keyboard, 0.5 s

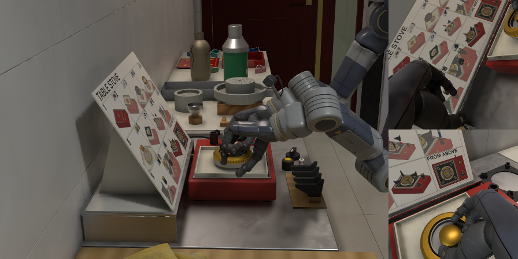R 84 500 1253, -49 77 -41, -65 0 76, 26, tips 15 18 124, 15 75 125, 6 43 69, -10 40 60, -22 41 55. L 68 452 1029, -48 88 -1, 68 36 -64, 16, tips 15 -25 124, 15 -69 126, 6 -44 74, -10 -40 66, -22 -39 60. Base. Camera 605, -1 34 94, 100 3 0

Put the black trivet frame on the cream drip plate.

R> d3 r33 w49 i9 q5 j2 thumb 0 -1 0 middle 0 0 4 ring 0 0 3 little 0 0 3 L> x1
